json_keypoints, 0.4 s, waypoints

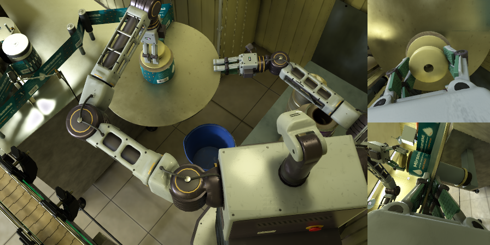R 586 103 1002, 7 100 -1, 0 -1 -100, 7. L 599 332 1133, -1 1 -100, 96 -28 -1, 76. Camera -253 246 2289, 43 1 -90, -9 -99 -5
{"right": {"points": [577.4, -16.9, 1003.7, 586.3, 103.0, 1015.7, 586.3, 102.6, 988.3]}, "left": {"points": [599.7, 331.6, 1253.1, 644.4, 318.9, 1132.6, 552.7, 345.7, 1133.6]}}

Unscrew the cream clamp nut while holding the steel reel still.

{"right": {"points": [576.6, -17.4, 1005.3, 585.8, 102.3, 1014.9, 586.1, 102.2, 994.9]}, "left": {"points": [598.8, 330.6, 1253.2, 636.3, 346.0, 1133.1, 560.2, 316.3, 1133.4]}}
